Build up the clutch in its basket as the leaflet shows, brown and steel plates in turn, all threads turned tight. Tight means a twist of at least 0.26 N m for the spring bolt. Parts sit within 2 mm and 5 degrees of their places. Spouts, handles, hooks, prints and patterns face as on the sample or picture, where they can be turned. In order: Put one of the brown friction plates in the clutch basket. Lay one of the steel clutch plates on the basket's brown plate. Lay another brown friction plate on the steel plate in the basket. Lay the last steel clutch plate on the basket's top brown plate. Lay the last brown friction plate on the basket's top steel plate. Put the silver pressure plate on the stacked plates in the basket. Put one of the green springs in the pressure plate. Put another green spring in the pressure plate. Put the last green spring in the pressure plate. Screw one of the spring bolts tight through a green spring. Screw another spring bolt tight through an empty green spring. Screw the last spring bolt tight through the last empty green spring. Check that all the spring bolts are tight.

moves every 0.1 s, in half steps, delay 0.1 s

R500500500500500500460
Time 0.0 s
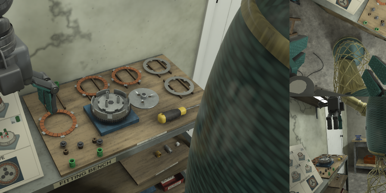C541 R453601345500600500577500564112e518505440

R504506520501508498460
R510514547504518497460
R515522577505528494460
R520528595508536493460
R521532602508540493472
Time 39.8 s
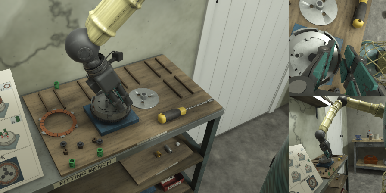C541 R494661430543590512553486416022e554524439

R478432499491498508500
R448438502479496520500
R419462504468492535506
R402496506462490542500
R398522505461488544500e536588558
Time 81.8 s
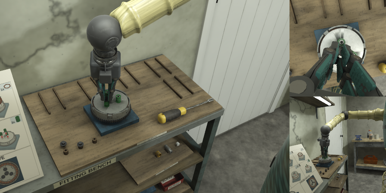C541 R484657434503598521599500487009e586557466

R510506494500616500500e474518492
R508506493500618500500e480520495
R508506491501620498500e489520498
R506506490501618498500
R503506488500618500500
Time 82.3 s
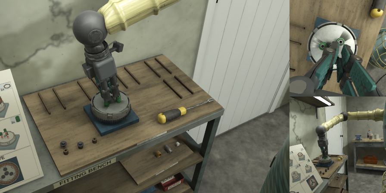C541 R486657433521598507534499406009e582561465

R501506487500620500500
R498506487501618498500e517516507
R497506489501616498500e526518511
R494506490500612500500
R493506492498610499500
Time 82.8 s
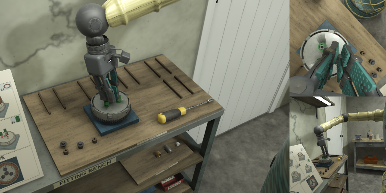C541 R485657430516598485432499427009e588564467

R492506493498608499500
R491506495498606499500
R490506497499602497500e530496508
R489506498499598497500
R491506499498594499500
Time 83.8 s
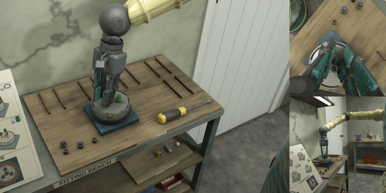C541 R482658429487597481417500556017e598558469

R500502500500498500500
R501498498500470500500
R505494496500434500500e491518499
R506492497500416500500
R508492498500408500500
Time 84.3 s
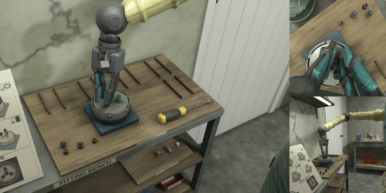C541 R483657429496597477402500518016e596561469

R510494499500404500500
R509498501500400500500e472512493
R507498504500396500500e470512492
R506500506502394501500e467504490
R506500506502392501500e465500489
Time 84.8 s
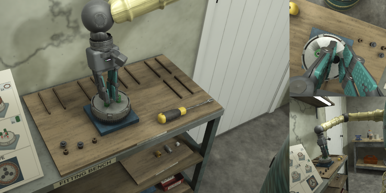C541 R485656430515597484429499430016e588563467

R506500506500390500500
R503500506500386500500
R501500510500384500500
R498500511500384500500
R495500509502384501500e495490497
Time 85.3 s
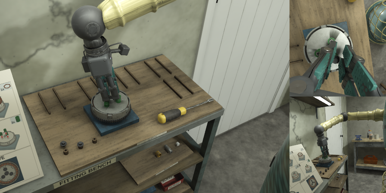C541 R486656432522598505528499404016e582561465

R493498508502384501500e504490500
R494498506500386500500e514484504
R493498505500388500500e516488505
R491500504500390500500
R490500501500392500500
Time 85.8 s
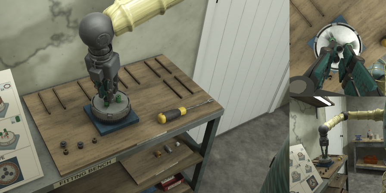C541 R484656434505598521598500479016e585557466

R491500499500394500500
R492500498500396500500e535498511
R493500496500400500500e537504512
R494500494499400502500e536494509
R492502493499400502500e514452496
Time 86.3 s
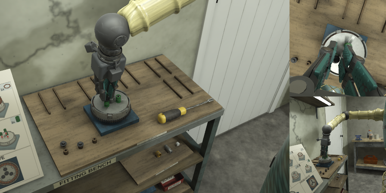C541 R481656434485598516572500570016e594555468

R493502492500406500500e502432489
R495500493500412500500
R498504492500418500500
R499506497499442502500
R500508500500476500484
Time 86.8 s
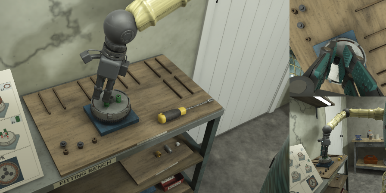C541 R481657432477597500504500600016e596549468

hold
R499504497
hold
hold
hold
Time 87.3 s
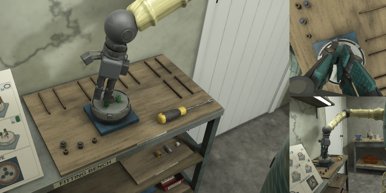C541 R481657432478597500501500600009e596549468

R501504503500532500500
R501504505500562500500
R501504505500576500500e479492492
R503504506498584499500e485512498
R503504506498590499500e480516498
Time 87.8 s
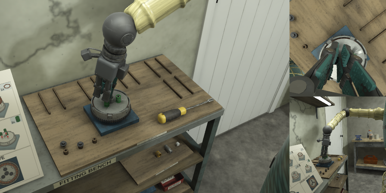C541 R481657433481598511551500586009e593548466

R506504506500596500500
R507504504500600500500e467504490
R508504502500604500500e467506490
R509504501500608500500e465508489
R510504499500610500500e467510490
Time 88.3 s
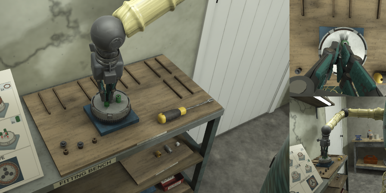C541 R483657434498598521600500510009e585549464

R511504497501614498500e467514490
R509504496501616498500
R508504493501616498500
R508504491503618499500
R506504490503620499500
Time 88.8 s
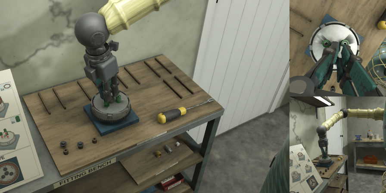C541 R485657433519598511556499417009e579551462

R503504488501622498500
R500504488501618498500e512516507
R498504487501618498500e516516509
R497504489501616498500
R494504490501614498500
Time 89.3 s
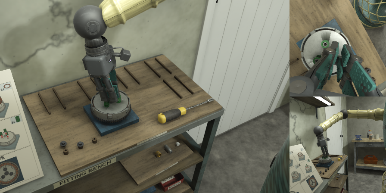C541 R486658431519597488451499413009e582554464

R493504492501612498500
R492504493501610498500
R491504495501606498500
R490504497501602498500
R489504498499602497500e520478502
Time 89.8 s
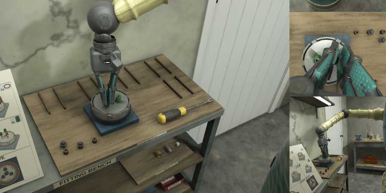C541 R483658429501597477400499494009e589550466

R490504501499600497500e514474499
R493504500499580497500e511472497
R495504501501556498510
R496504500501532498507
R498504499498512499500
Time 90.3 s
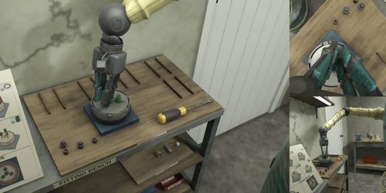C541 R482658430487597481417500555016e592543465

hold
R501502498500498500500
R504498498500470500500
R506494497500434500500
R508492498500414500500
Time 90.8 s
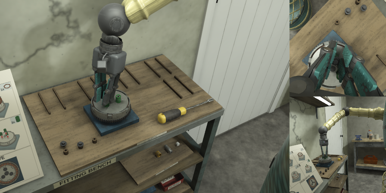C541 R482657429492597478406500535016e592546466

R507492500500406500500
R507496500500400500500
R506498501500396500500
R508500502500396500500
R507498504502392501500
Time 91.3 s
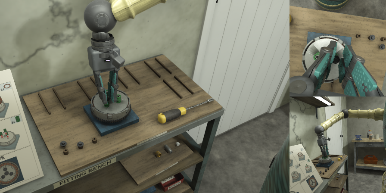C541 R485656430513597480417500445016e586552465

R506498506502390501500e474508492
R505500507500388500500
R504502509500386500500
R501500510500386500500
R498498508500384500500
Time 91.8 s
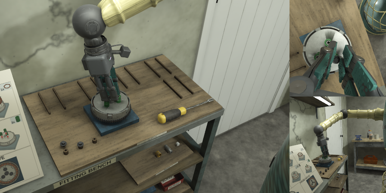C541 R486656432522597501508499400016e580552463

R496500507500382500500
R495500509502384501500
R493500508500384500500e518492506
R493498505500386500500e523496509
R491500504500386500500
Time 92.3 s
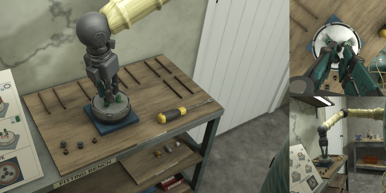C541 R484656434509598520593499463016e582550463

R490500501499388502500
R489500498499390502500
R490498497500394500500
R493500496500400500500e528490507
R494502494500406500500e511448493
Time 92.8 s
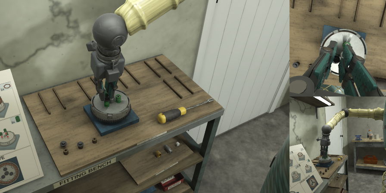C541 R482656434487598518580500559016e590547465

R495502493499410502500e503444488
R493500492499414502500
R498502492500418500500
R500504496500420500500
R499506497500444500500
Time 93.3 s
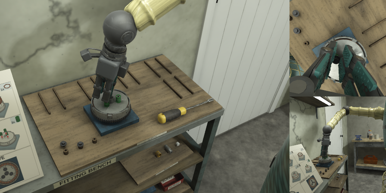C541 R481657432478598502512500599016e593542465

R499508497500476500484
hold
hold
hold
hold
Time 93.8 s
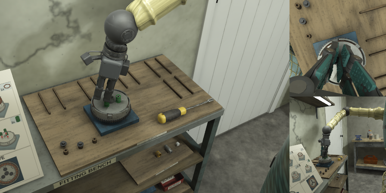C541 R481658432478598500501500600009e594544466

hold
R499504502500530500500
R500504504500562500500
R501504505500576500500e478488490
R503504506500582500500
R503504506500588500500
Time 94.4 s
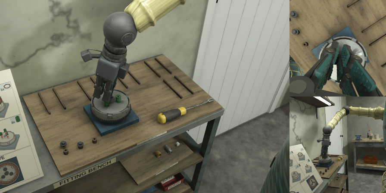C541 R481658433480598510544500590009e590540464

R506504506500590500500
R506504506500594500500e469498489
R507504504498600499500e463506488
R508504502500606500500e464502486
R509504501501610498500e464504486
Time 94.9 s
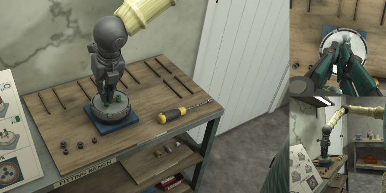C541 R483658434495598521597500523009e581539460

R510504499501616498500
R509504496503620499500
R508504493502620501500
R508504491503620499500
R506504490501620498500
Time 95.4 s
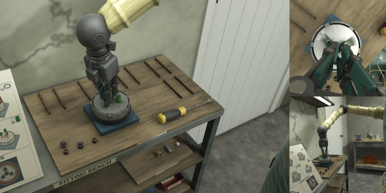C541 R485658434517598513566499425009e574540458

R504504489501620498500
R503504488503620499500
R500504488501618498500
R497504489501618498500
R494504490501618498500
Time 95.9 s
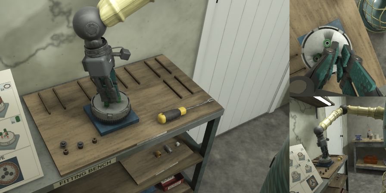C541 R486658431520597490461499408009e577541459

R492504491501616498500
R491504492501614498500
R490504494501610498500
R490504497499608497500
R489504498499604497500
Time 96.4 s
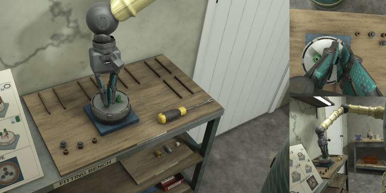C541 R484658429502597477401499489009e582534459

R491504499499596497500
R493504500499576497500
R494504499501552498510
R497504498501526498507
R499504497498508499500
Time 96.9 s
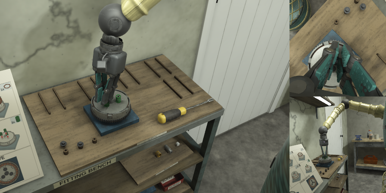C541 R482658430487597481417500555019e580524455

hold
R502500501500490500500
R505496499501454498500
R508492498500418500500
R509492501499398502500
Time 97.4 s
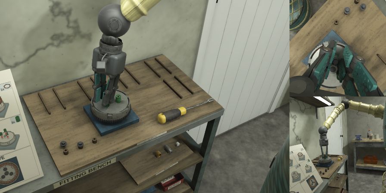C541 R482658429492597479407501536016e582530458

R509492501500394500500
R507496500500394500500
R507498500500392500500
R507500504500390500500
R508500507500386500500
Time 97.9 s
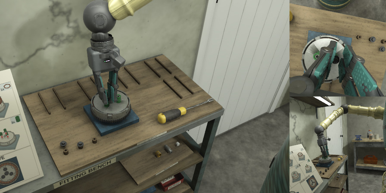C541 R485656430514597481420500440016e579540460

R505500507499384502500
R502500508499384502500
R501500510502386501500
R501500510502384501500
R498500508500384500500
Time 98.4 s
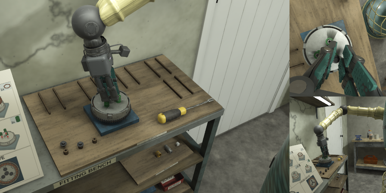C541 R486656432522597503517499401016e575542459

R493500508500384500500
R492500507500384500500
R493498505500384500500
R491498504499386502500
R492500502499388502500
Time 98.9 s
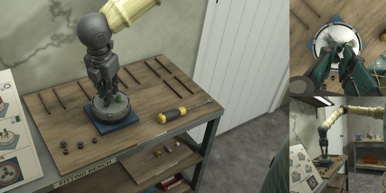C541 R484656434507598521596499471016e579540460

R491500499502392501500
R490500497502396501500
R491500495500400500500
R494500494498404499500
R496502495500408500500
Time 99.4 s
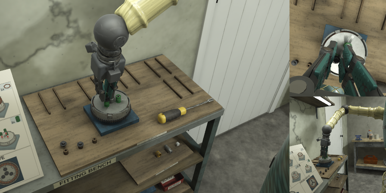C541 R482656434486598517576500565016e588540463

R497502494499412502500e535516516
R497504494499416502500
R497504494500418500500
R499506495500442500500
R498506496500474500484
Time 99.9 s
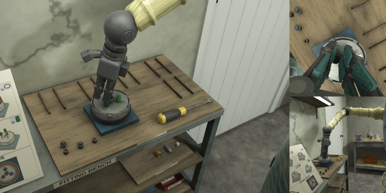C541 R481657432478598502508500600016e594544466

R499506497
hold
R500504500
hold
hold
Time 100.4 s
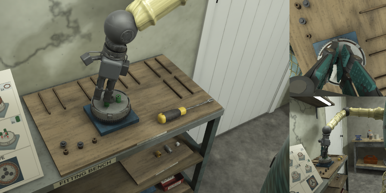C541 R481658432478598500501500600009e594544466

R501504503500532500500e494502499
R501504505500562500500
R501504505500576500500
R503504506500584500500
R503504506500590500500
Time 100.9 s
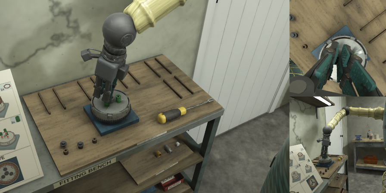C541 R481658433481598511552500585009e590542464

R506504506500594500500
R507504504500596500500e468500488
R508504502500600500500e469504489
R508504502500604500500e468504488
R510504499500612500500
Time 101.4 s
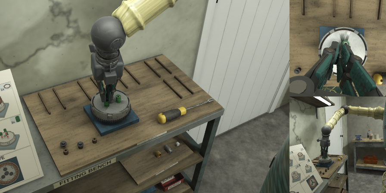C541 R483658434498598522599500511009e581541461

R511504497500616500500
R510504494501618498500
R508504493501620498500
R508504491501620498500
R506504490503620499500
